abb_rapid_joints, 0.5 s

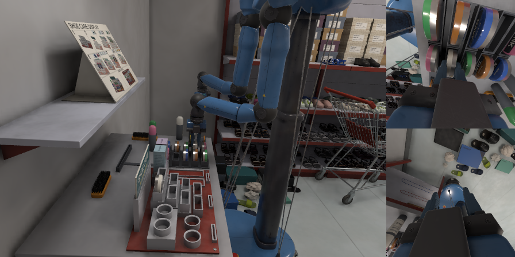R joints 52 -2 101 1 -99 0, 295 -484 926, 1 0 -100, -79 -62 -1, 59. L joints -32 -8 102 4 -91 122, 337 34 897, 0 -9 -100, 100 0 0, 21. Torso joints 836. Base. Camera 381 1239 1421, -2 -94 -35, -100 0 5
T_ROB_R: MoveAbsJ [51.7,-2.2,101.3,0.6,-99.0,0.3], vmax, fine, tool0;
T_ROB_R: g_MoveTo 59.5;
T_ROB_L: MoveAbsJ [-32.4,-8.4,102.1,4.2,-90.9,122.4], vmax, fine, tool0;
T_ROB_L: g_MoveTo 20.7;
Set_torso [835.8];
Set_base [0.0,0.0,0.0];

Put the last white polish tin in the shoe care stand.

T_ROB_R: MoveAbsJ [51.7,-2.2,101.4,0.6,-99.0,0.3], vmax, fine, tool0;
T_ROB_L: MoveAbsJ [-30.2,-9.4,114.6,4.5,-101.0,121.1], vmax, fine, tool0;
T_ROB_L: g_MoveTo 11.6;
Set_base [0.1,0.1,0.0];
